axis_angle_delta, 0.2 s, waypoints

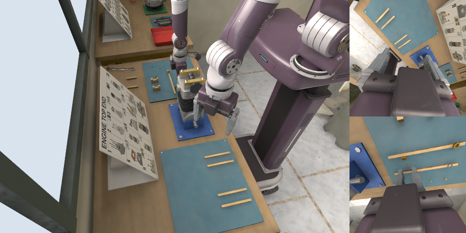R 387 -227 56, 0 0 -100, 1 -100 0, 24. L 398 268 282, 0 0 -100, 70 -72 0, 94. Base. Camera 587 657 787, -12 -65 -75, -98 21 -2

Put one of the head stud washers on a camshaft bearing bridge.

right position: 0.1 0.0 -0.9; rotation: -0.40 0.91 0.13 0.1
left position: 0.0 0.0 0.0
base: 0.0 0.0 0.0
